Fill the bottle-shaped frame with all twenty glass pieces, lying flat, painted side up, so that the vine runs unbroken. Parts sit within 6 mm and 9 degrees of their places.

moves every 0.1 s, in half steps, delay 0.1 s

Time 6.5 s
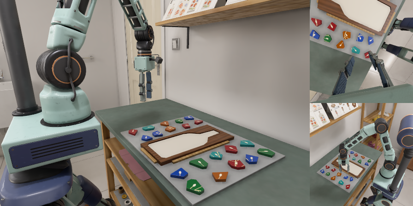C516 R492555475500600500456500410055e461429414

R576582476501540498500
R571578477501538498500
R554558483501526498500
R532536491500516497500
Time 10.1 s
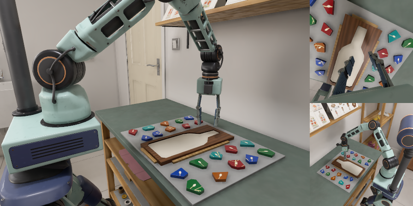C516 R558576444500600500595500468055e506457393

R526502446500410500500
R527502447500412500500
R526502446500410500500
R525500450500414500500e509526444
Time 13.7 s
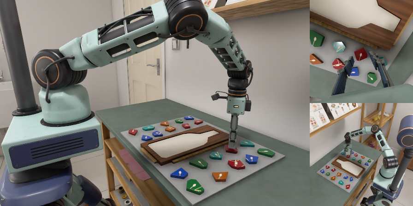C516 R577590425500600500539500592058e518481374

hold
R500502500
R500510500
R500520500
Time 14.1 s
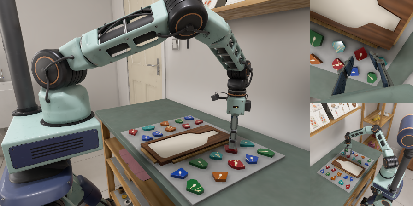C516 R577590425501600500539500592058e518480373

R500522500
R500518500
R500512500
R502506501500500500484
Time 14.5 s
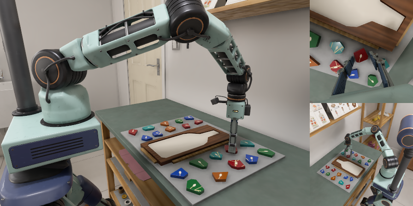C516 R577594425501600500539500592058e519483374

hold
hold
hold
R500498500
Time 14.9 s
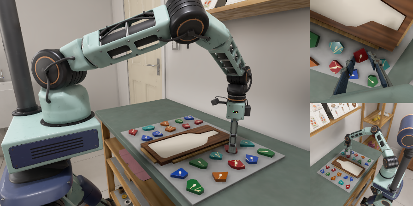C516 R578594425501600500539500592048e519483374

R500484500
R497470500
R482470506500506500500
R461478511500516500500
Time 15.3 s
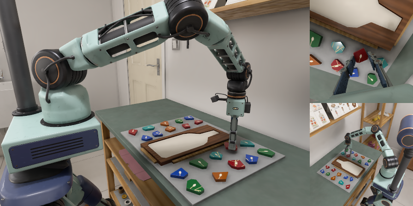C516 R577590425501600500540500592048e518481374

R428484522500530500500
R397484533500542500500
R382488538500548503500e466434518
R378492537500550503500e466440527
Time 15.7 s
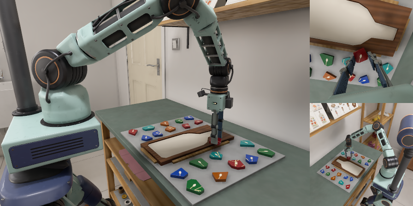C516 R560587431502600500561499579048e513469375

R378496537500550503500
R379498538500548503500
R381502537500548503500
R386504536500548503500
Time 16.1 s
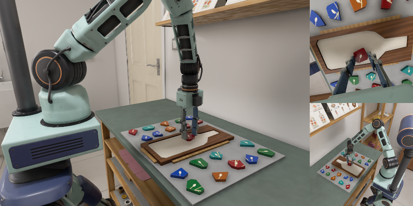C516 R533586439502600500586499551048e505455383

R414508526500536503500
R449510516499522502500
R478508507
R493502502
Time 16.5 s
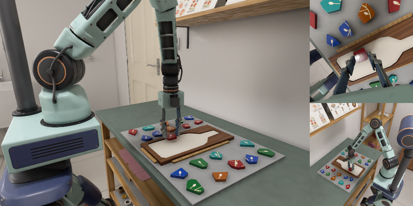C516 R517588445501600500595499530048e499449394

R500500500502500501500
hold
hold
R500504500
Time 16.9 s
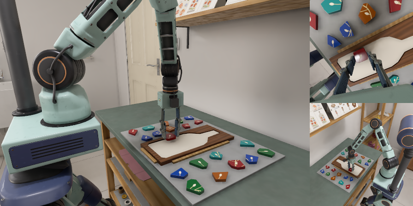C516 R517588445500600500596500530048e499449394

R498510499498502499500
R500516500
R499518502
R499512502
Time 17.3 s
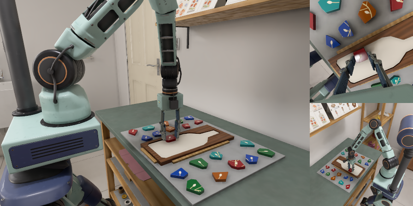C516 R517591445501600500596499529048e500450396

R499506502500500500510
R500502500500500500508
R500500500
hold
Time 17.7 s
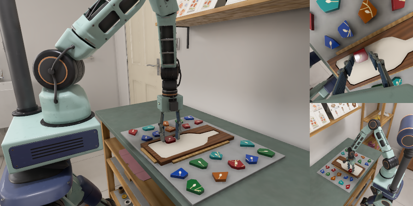C516 R517592445501600500596499529056e501451397

R500498500
R500486500
R500472497500502500492
R500472484500508500500
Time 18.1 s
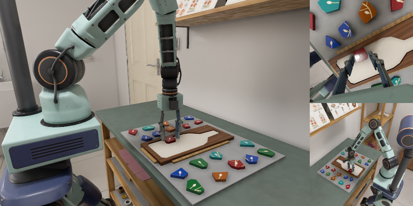C516 R517590445501600500596499528054e500450396

R502482464500520500500e485482468
R505490430502540501500e480476459
R507492400502558501500e468470454
R505496388500566500500e465470451
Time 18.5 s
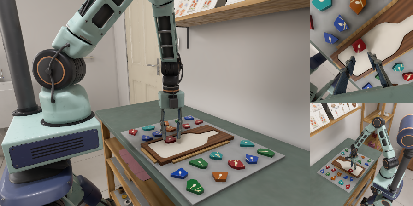C516 R518586433501600500600499507048e496445390

R505500388500566500500
R506502386500566500500
R506504383499566502500
R505508388499564502500
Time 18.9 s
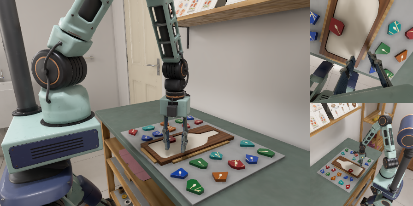C516 R519586409501600501591499458048e489440380

R505512393500562500500
R505514417498546499500
R502514449497528500500
R503510479497514500500
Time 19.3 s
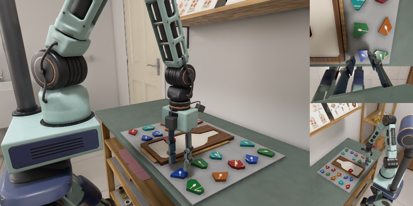C516 R520589388501600501567500426048e486439371

hold
hold
hold
R500510500
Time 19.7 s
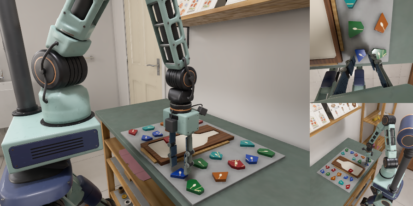C516 R520590387501600500564499423048e487440371

R500520500500498500500
R502522501
R500518500
R500510500
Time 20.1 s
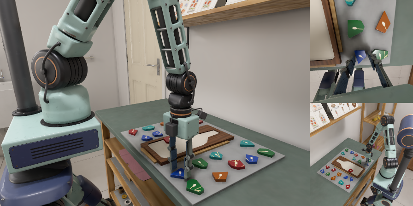C516 R520594387501600500565499424048e490442372

R500506500
hold
hold
hold
R500500500500500500484
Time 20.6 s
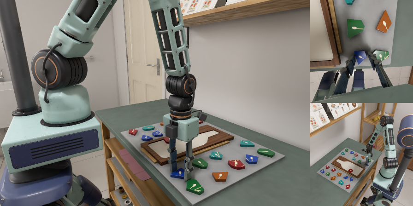C516 R520595387501600500565499424048e491443373

hold
hold
hold
hold
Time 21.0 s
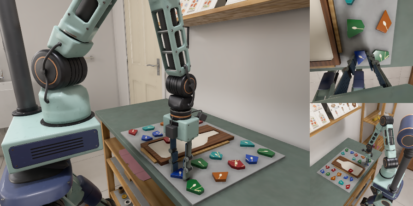C516 R520595387501600500565499424037e491443373

hold
R500490500
R500476500
R498470509
R494476522500502500500
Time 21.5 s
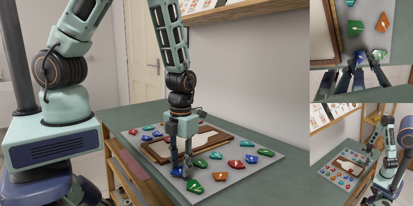C516 R520591387501600500565499424037e489441372

R486482546499506502500
R479484580500508500500
R472486600500510500500
R471490604502512501500e496494560
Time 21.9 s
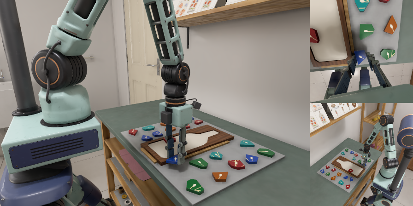C516 R516587400501600499561499421037e486438379

R472494603502512501500e498498557
R471498604502512501500e500502561
R469500606502512501500
R473504604503510500500
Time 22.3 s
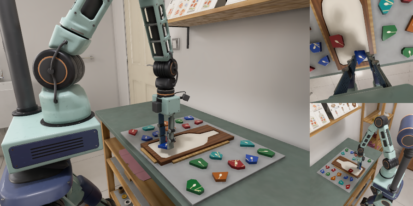C516 R510586423501600499553499415037e485437394

R477508588503508500500
R483512559503506500500
R491510532502504501500
hold
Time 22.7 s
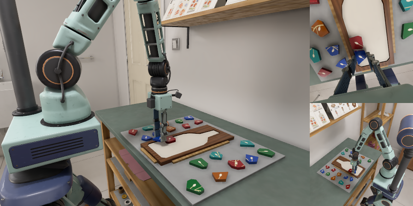C516 R506588439501600500548500413037e484439407

R500500503
R500500500501500498500
hold
hold
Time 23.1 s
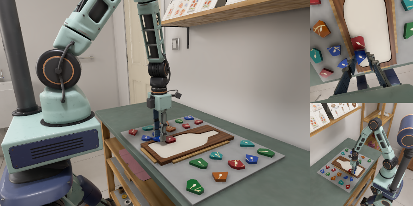C516 R505588440501600501548500412037e485439408

R501504498
R501510498
R500516500
R502518501
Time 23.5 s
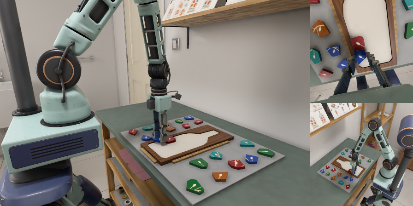C516 R506590440501600501548500412037e485440408

R500512503
R500506503500500500510
R500500500500500500507
R500500500
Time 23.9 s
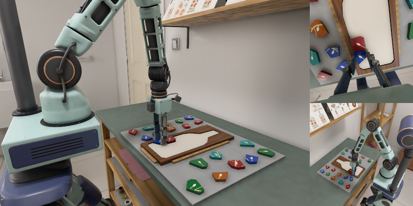C516 R506592441501600501548500412040e487442411

hold
R500498500
R500484500
R500472497500500500522
R506474484
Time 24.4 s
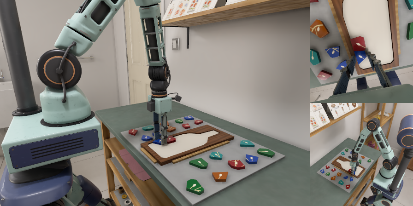C516 R506591441501600501548500412045e486441410

R512484465
R522490432500498500500
R531492403
R535494390500496500500
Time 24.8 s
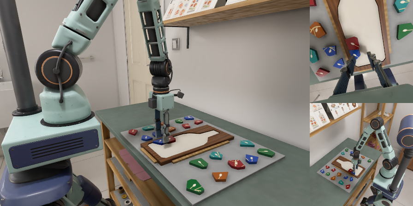C516 R508587432501600501549500413045e484438402

R536498388499496502500
R536500388499496502500
R536502388e503504423
R536502388498496499500e500508426
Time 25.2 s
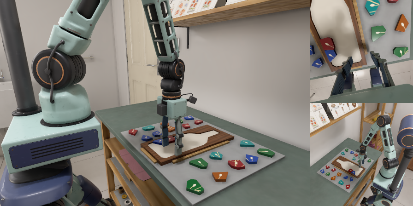C516 R516586408500600501551501414067e485437385

R536506388e499512428
R536508388498496499500
R535510393
R525512419497498500500
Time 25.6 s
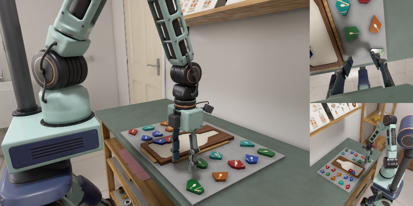C516 R524587383501600501554500416067e485440368

R516514451
R508508478
R502502494498500499500
R500500500
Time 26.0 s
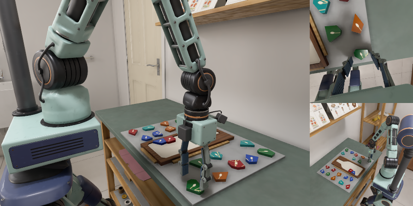C516 R527590371500600500554500416067e486443360

hold
R500502500
R502510501
R502522501
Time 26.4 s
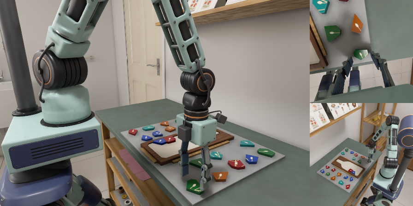C516 R527590371501600500554499416067e486443361

R502524501
R500518500
R500510500
R500504500
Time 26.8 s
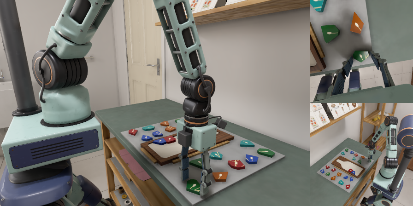C516 R528594371501600500554499416067e490445361

R500502500
hold
hold
R500500500500500500484
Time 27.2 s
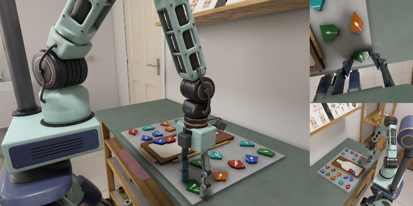C516 R528595371501600500554499416067e491446362

hold
hold
hold
hold
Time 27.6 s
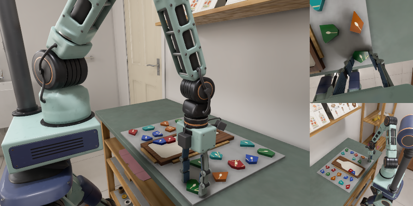C516 R528595371501600499554499416057e491446362

hold
R500496500500500500493
R500482500500500500504
R500470503500498500500
R494472513500494500500
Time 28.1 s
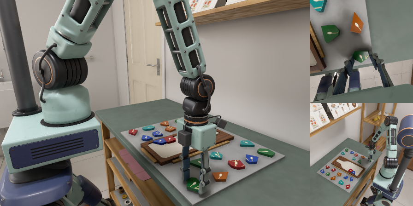C516 R528592371501600499554499416057e489445362

R485482532500488500500
R470486562500478500500
R459486587500470500500
R453488600500466500500
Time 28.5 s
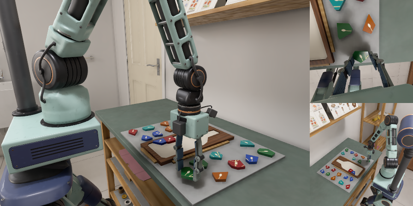C516 R523588381501600499564499424057e486441366

R453492603502464501500e498486548
R453496600502464501500e500492545
R455498598502464501500
R453498600502464501500
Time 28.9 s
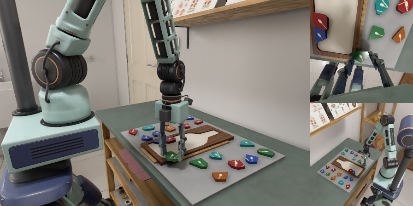C516 R513587403501600499583499444057e485437378

R453500600502464501500
R455504598502464501500
R457506595502466501500
R468508573502476501500
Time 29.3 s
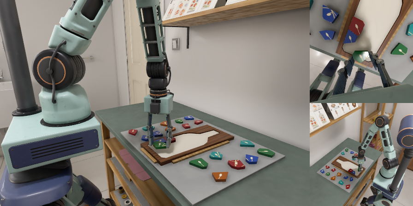C516 R503587425501600500595499468057e485437392

R479510545502484501500
R491508519
hold
R500500500
